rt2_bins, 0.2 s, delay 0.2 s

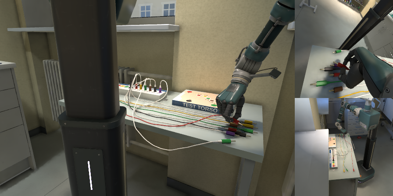R 135 -414 45, -8 -7 -99, -64 77 0, 1, tips 19 35 105, 19 57 108, 7 46 62, -10 43 55, -22 42 51. Base. Camera -494 -178 338, 94 10 -32, 11 -99 1

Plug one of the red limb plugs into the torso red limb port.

0 176 141 139 154 92 117 255 128 131 126 129 125 126 128 128 128 128 128 128 128 128 128 128 128 128
